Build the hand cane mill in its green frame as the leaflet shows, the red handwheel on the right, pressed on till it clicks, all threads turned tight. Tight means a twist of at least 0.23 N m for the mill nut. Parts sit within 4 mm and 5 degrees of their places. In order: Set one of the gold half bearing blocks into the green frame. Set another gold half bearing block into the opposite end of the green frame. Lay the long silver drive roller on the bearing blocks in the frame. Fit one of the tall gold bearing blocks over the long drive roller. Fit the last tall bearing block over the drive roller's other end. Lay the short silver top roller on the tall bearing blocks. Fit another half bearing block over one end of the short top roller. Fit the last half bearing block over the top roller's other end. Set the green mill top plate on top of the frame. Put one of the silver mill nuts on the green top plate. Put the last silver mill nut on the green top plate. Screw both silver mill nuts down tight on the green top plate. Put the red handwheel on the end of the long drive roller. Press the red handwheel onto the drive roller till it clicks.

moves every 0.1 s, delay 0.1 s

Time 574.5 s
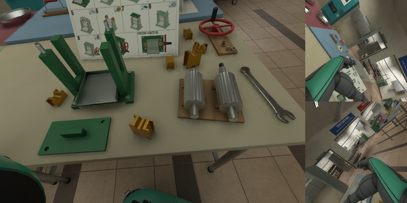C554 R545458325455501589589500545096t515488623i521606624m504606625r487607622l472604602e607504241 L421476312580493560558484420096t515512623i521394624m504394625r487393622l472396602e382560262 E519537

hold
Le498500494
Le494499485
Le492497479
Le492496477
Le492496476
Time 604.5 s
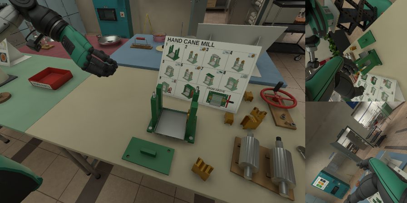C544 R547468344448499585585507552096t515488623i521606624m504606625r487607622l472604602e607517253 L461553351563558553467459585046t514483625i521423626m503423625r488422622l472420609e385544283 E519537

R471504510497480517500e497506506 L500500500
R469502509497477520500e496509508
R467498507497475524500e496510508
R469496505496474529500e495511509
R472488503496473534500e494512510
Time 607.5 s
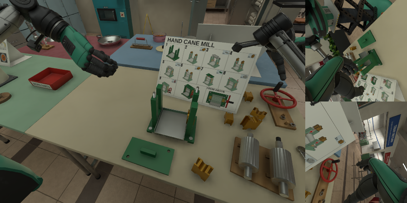C544 R619571358552582475564482575096t515488623i521606624m504606625r487607622l472604602e587557270 L461553351563558553467459585046t514483625i521423626m503423625r488422622l472420609e385544283 E519537

R495520488495506511500e500501500
R497511493497504506500
R499504496498502503500
hold
hold
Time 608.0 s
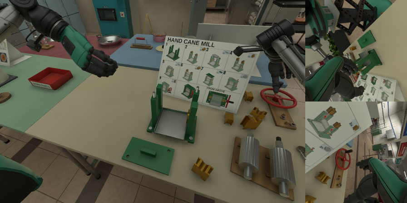C544 R616581352535586464573500569096t515488623i521606624m504606625r487607622l472604602e587558270 L461553351563558553467459585046t514483625i521423626m503423625r488422622l472420609e385544283 E519537

R500500500
hold
R500504500t500505501i500495501m500495500r500495500l500497502
R500513500t500510501i500490501m500489500r500489500l500492504
R500523500t500511501i500488501m500488500r500488500l500491505
R500533500t500513500i500488500m500488500r500488500l501492504
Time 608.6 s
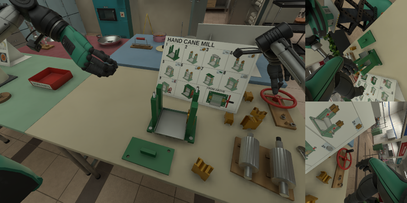C544 R616584352534586463573500569088t515495624i521598626m504599625r488599622l472599605e586558269 L461553351563558553467459585046t514483625i521423626m503423625r488422622l472420609e385544283 E519537

R499538501t500512500i500489500m500488500r500488500l501494503
R499540501t500508500i500495500m500493500r500494500l501493502
R499535501501499500500t500513500i500493500m500496500r500493500l500492502
R500529500t500502500i500499500r500499500l500497501
R501519500t500505500i500498500m500498500r500496500l500496500
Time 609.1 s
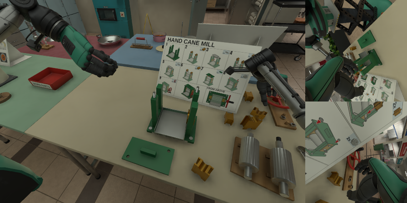C544 R616602352535587464572500569059t515512624i521585626m504586625r488585622l473587609e584565267 L461553351563558553467459585046t514483625i521423626m503423625r488422622l472420609e385544283 E519537

R501510500t501521497i500488499m500492499l500498500
Rt500499500i500498500m500496500
hold
hold
R500499499m500501500
